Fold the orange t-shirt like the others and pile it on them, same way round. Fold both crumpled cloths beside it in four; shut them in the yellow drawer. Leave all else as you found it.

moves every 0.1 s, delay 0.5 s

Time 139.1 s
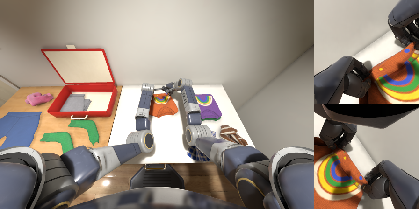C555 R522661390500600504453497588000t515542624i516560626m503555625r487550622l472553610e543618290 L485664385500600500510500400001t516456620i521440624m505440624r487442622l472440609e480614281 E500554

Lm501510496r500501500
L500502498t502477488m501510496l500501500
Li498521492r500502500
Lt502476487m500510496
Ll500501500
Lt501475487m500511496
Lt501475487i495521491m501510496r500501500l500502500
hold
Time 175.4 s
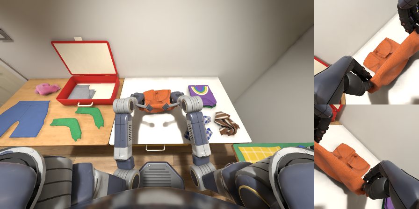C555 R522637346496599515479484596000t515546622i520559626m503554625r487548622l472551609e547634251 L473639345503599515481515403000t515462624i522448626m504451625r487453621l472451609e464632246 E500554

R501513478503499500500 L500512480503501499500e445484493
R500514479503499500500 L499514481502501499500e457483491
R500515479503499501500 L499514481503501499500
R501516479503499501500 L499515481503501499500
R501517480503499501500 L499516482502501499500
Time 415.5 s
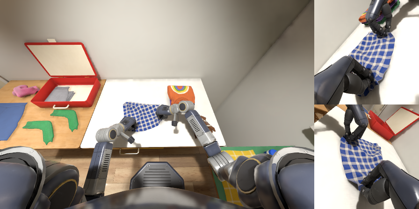C555 R503665338489599504407488536000t516536622i521548625m505547625r488547622l472548609e567630261 L458665319504599510460511409000t515453621i525450625m505450624r487447622l471446610e441629215 E500554

L498501496t499509500
L498501496499500500500t498508500
L498501496498500501500
L497501495t497508501
L498500496499501500500t497506501
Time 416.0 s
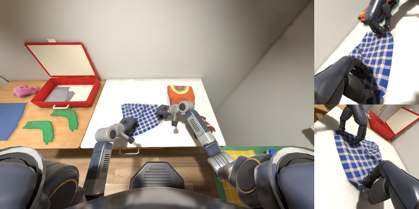C555 R502665338488599504407488535000t516536622i521548625m505547625r488547622l472548609e567630261 L457665318503600508460508409038t516479624i522426625m504426625r488425621l472423609e441629215 E500554

L499497497498500501500t500497501i500503500m500501500r500507500l500507500
L499493499498500501500t501489499i500505499m500502499
L500489500499500501500t502483498i499508498m500504499
L500489500499500501500t500498500i500497500m500499500r500495500l500495500
L500493499499500500500
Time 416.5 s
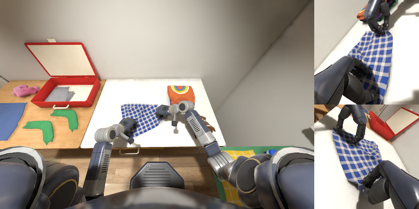C555 R502665337488599504407488535000t516536622i521548625m505547625r488547622l472548609e567630261 L457665316502600506460506409046t515486624i521425626m504425625r487424621l472422609e441628215 E500554

hold
Li500498500
hold
hold
L499500494t500498500i500501500r500502500l500502500
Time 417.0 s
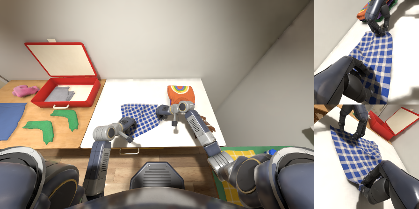C555 R502665338488599504407488535000t516536622i521548625m505547625r488547622l472548609e567630261 L456662316501600503460503409031t516475623i521431624m504427625r488431621l472429609e441629217 E500554

L497500489500499500500t501493499i500503500m500501500
L495500487500498500500t500498500i500502500m500502500
L496501488500498500500t500495499i500502500
L497502490499498500500t500502500i500500501
L497502492i500500501
L498502494500498500500i500499500
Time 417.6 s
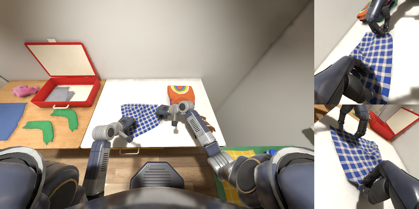C555 R502665337488599504407488535000t515537622i522548625m505547625r488547622l472548609e567630261 L456660315501600502460502409041t515481624i521425625m504425625r487424621l472423609e441629216 E500554

L499502496i500500499
L500503498
L500504499
L500505499
L500506499
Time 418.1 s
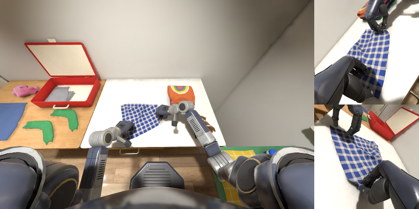C555 R502665338488599504407488535000t515537622i522548625m505547625r488547622l472548609e567630261 L454661309501600501463502407036t515478624i521427626m504426625r487426621l472424609e441626210 E500554

L500507499
L500507499
hold
L500503500
L500503500t500498500i500501500r500505500l500505500
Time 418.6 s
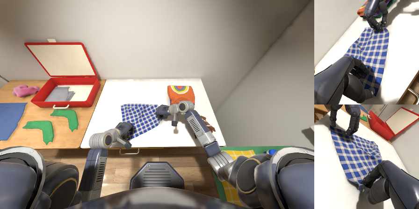C555 R502665338488599504407488535000t515537622i522548625m505547625r488547622l472548609e567630261 L454663308501600502464502407037t515479624i521427625m504427625r487426621l472424609e441625208 E500554

Lt500493500i500503500m500502500
Lt501488498i500506499m500503499
L501503501t502477494i500511497m500506498r500502500l500502500
L501503502t504467487i499518495m500510497r500503500l500503500
L501502502t503472489i499516496m500510498r500503500l500503500
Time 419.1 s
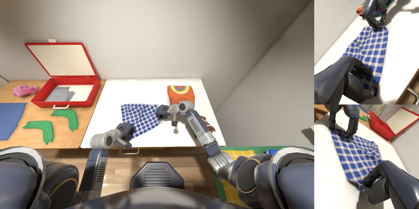C555 R502665338488599504407488535000t515537622i522548625m505547625r488547622l472548609e567630262 L453665308501600502464502407037t515479624i521427625m504427625r487426621l472424609e440625208 E500554

L501501502i499511497m500508499r500504500l500504500
L501500502501500500500t501490496i500510497m500507499r500505500l500505500
L501500502t498518509i501495503m500497503r500503500l500503500
L501501502501500500500t498515509i501497503m500499503r500505500l501505500
L502501502501500499500t498512507i500498502m500500503r500505500l500505500
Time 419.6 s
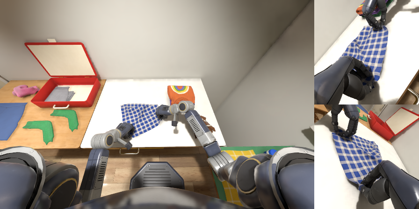C555 R502665338488599504407488535000t515537622i522548625m505547625r488547622l472548609e567630262 L454666308501600501464501407015t516464621i521435623m504431624r488431621l472430609e441625208 E500554

L501502502501500499500t499501502i500500501l500505500
Lt500499501i500503500m500504500r500505500l500505500
Lt500497501m500505500r500505500l500505500
R500500500500500500500 L500500500i500503500m500505500r500505500l500505500
Lt500496500i500503500m500505500r500505500l500505500
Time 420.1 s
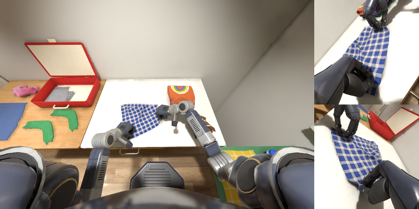C555 R502665338488599504407488535000t515537622i522548625m505547625r488547622l472548609e567630261 L454666310501600503464503407003t516459622i521442624m504439624r488438621l472436609e441625209 E500554

Lt500495500i500503501m500505500r500505500l500505500
Lt500495500i500504501m500505500r500505500l500505500
Li500505500m500505500r500505500
Lt500502499i500500499m500496499r500494500l500497500
L500498499t500516498i500491499m500485499r499481502l500485500
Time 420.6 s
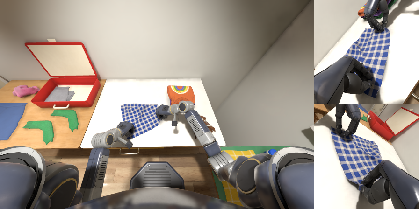C555 R502665338488599505407488535000t515537622i522548625m505547626r488547622l472548609e567630262 L454665311502600504464504407000t515459625i521443625m504445625r487446622l472444609e441626209 E500554

L500496499t500531497i501482499m500478500r500479500l500475500
L500495500t501526498i500484500m500481500r500480500
L500495500t500514500i500487500m500487500r501489499
L500496499t500502501m500494500r500493499l501494500
L500497499t500498501
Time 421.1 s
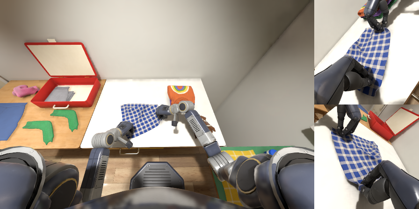C555 R502665338488599505407487535000t515537622i522548625m505548626r488547622l472548609e567630261 L455665311502600504464504407000t515457625i521446626m504450626r487451622l472450609e441626209 E500554

hold
L500499499
L500499499
L500499498
hold
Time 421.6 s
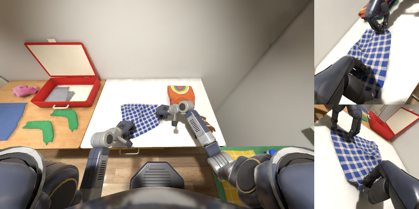C555 R502665338488599505407487535000t515537622i522548625m505548626r488547622l472548609e567630261 L455663311502600504464504407042t515483624i521426625m504425625r487426622l472424609e441626209 E500554

L499499499
hold
L500499499
hold
hold
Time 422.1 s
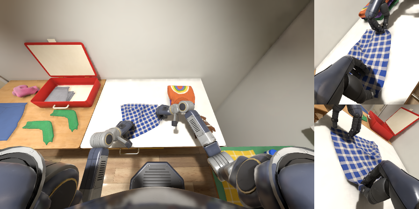C555 R502665338488599505407487535000t515537622i522548625m505548626r488547622l472548609e567630261 L455662310502600504464504407041t515482624i521425625m504425625r487424621l473422610e441626209 E500554

L500500498
hold
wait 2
L500502500
L500504500
L501506499
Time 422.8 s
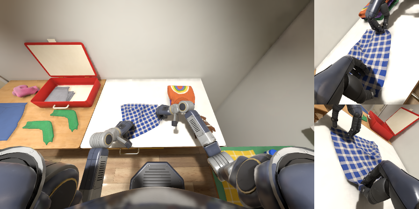C555 R502665338488599505407487535000t515537622i522548625m505548626r488547622l472548609e567630261 L454662310502600504464504407041t515481624i521425625m504425625r487424621l473422610e441625209 E500554

L501506499
L501505499
L501505499
L500504499
hold
hold
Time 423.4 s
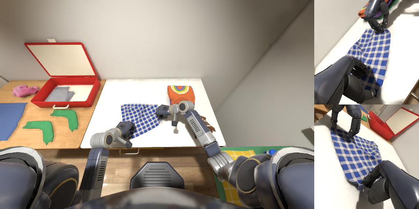C555 R502665338488599505407487535000t515537622i522548625m505548626r488547622l472548609e567630261 L454664310502600504464504407041t515481624i521425625m504425625r487424621l473422610e441625208 E500554

L501504501t501495500i500505500m500505500r500505500l500503500
L501504503501500500500
L501504503
L500504501501500499500t501498500i499500500m501500500r500503500l500504500
Lt501490498i499505499m500502499r500506500l500508500
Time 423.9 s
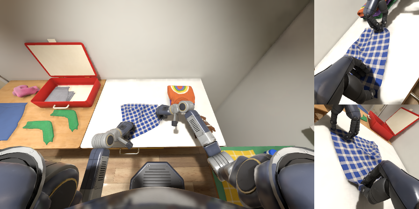C555 R502665338488599505407487535000t515537622i522548625m505548626r488547622l472548609e567630261 L455665310502600504464504407042t515482624i521425625m504425625r487424621l473422610e440625209 E500554

L500504499t502481496i499509498m500505499
Lt502477494i500512497m500506498
Lt502485496m500505499r500503500l500503500
L500501500t501486496i500509498m500506499r500504500l500504500
L501500502501500500500t501487496i500509498m500507499
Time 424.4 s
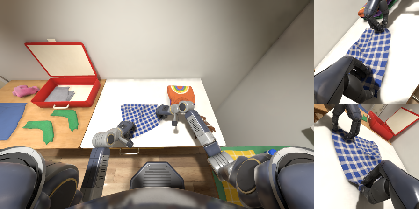C555 R502665338488599505407487535000t515537622i522548625m505548626r488547622l472548609e567630261 L455665311502600504464505407036t514480624i521430625m504429625r487429621l473426610e440626210 E500554

L501500503t501490497m500506499r500504500l500504500
L501500501501500500500t501493498m500504500r500504500l500504500
Lt500499500i500505499r500505500l500505500
Lt499503502i500503500m500500501
Lt499505502i500502500m500499501r500503500l500503500
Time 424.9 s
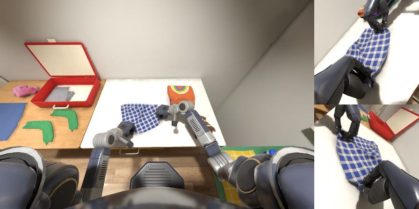C555 R502665338488599504407488535000t515537622i522548625m505548626r488547622l472548609e567630261 L455666311502600505464505407002t517457619i521442623m504437623r487437621l473435610e440626209 E500554

Lt499506503i500501501r500502500
Lt499505502m500500501r500502500l500502500
Lt499505502i500499501m500500501
Lr500502500l500502500
Li500500501m500501500
L500501500t501493498i500505498m500504499
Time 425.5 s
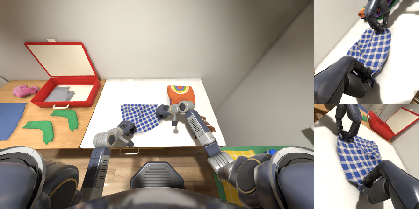C555 R502665338488599504407488535000t515537622i522548625m505548626r488547622l472548609e567630261 L456666312502600506464506407000t516458621i521443624m504442623r487443621l473441610e440626209 E500554

Lt502480492i499512495m500507497
Lt504470485i499517492m501510496r500501500l500501500
hold
Li498518492r500502500l500502500
Lt504475486m500507498r500502500
L500500499t505479488i495518492r500503500l500502500
Lm500506498l500502500
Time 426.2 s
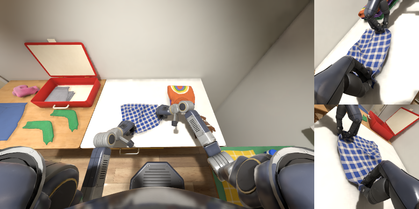C555 R502665338488599504407487535000t515537622i522548625m505548626r488547622l472548609e567630261 L456665313502600506464506407000t516459622i521445624m504445623r487447621l472445610e440626210 E500554

Li496519492m500507497
R500500499 Lt507479488i499520491l500502499
R500497499 L500498499r500501500
R500495499 L500496499t506478488i497520491m501507497l500501500
R500493500 L500494500
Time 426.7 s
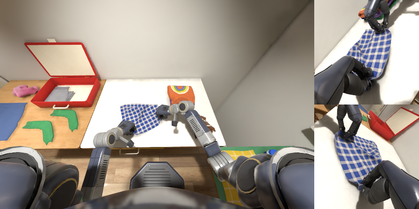C555 R502665338488599505407487535000t515537622i522548625m505548626r488547622l472548609e567630261 L456665313502600506464506407000t513451619i522445625m504448623r487449622l472447610e440626210 E500554

R500492500 L500493501r500501500
R500491500 L500492501t507477487i499522490m501509496r500502500l500501500
R500491500 L499492500
R500491500500501501500 L499491501502501499500l500501500
R501491500501502501500 L499491503503502498500l500501500
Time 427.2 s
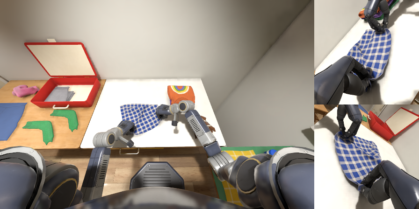C555 R502664337488599504407488535000t515537622i522548625m505548626r488547622l472548609e567630261 L456664312502600506464506407000t512451619i520446625m504448624r487451622l472449609e441626209 E500554

R502490501501503501500 L498490504503502498500
R501489501501503502500 L497489505504502499500
R501489501 L497489506504502499500
R501491501500502501500 L498490505503502499500
R501495500500501501500 L498494503
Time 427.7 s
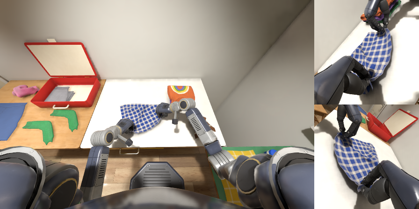C555 R502659338488599505408487536000t515537622i522548625m505548626r488547622l472548609e568630262 L455660313503600508463508407000t513451620i521446626m505448624r487453622l472450609e441627211 E500554

hold
hold
hold
hold
hold
